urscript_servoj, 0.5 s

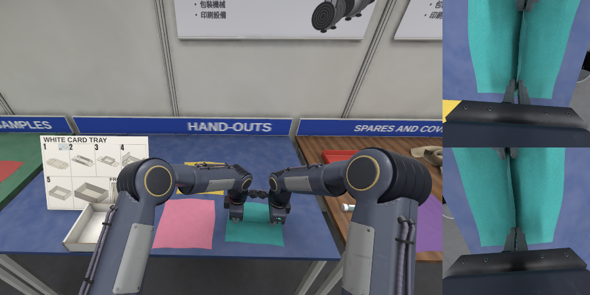R joints -2 46 -2 93 -27 44 -63, 511 -194 813, 1 0 -100, 100 -10 1, 2. L joints -19 66 16 71 -38 59 -45, 525 -55 813, 0 0 -100, -100 10 0, 7. Torso joints 483. Base. Camera 60 -1 1511, 80 0 -61, 0 -100 0
servoj([-0.0391, 0.7994, -0.0290, 1.6247, -0.4785, 0.7758, -1.1007]) # right
rq_move(250) # right
servoj([-0.3289, 1.1571, 0.2724, 1.2442, -0.6666, 1.0360, -0.7770]) # left
rq_move(240) # left
set_torso([0.483])
set_base([0.000, 0.000, 0.0000])

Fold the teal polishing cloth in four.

servoj([-0.0390, 0.7865, -0.0248, 1.6202, -0.4743, 0.7954, -1.1071]) # right
rq_move(255) # right
servoj([-0.3307, 1.1476, 0.2772, 1.2391, -0.6608, 1.0520, -0.7814]) # left
rq_move(255) # left
set_base([0.000, 0.000, -0.0001])
